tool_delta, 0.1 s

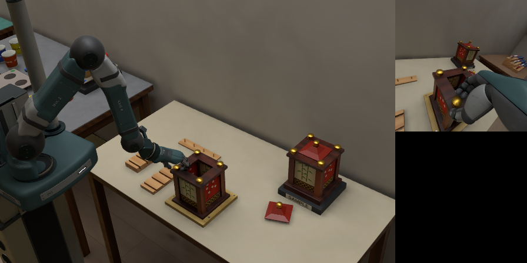R -157 1172 1404, 5 92 39, 99 0 -13, 33, tips 14 22 124, 24 71 125, 6 71 126. Base. Camera 1361, -4 59 81, 100 7 0

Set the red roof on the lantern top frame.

R505500490500500500501t500500500i500500501m500500500 B500500500
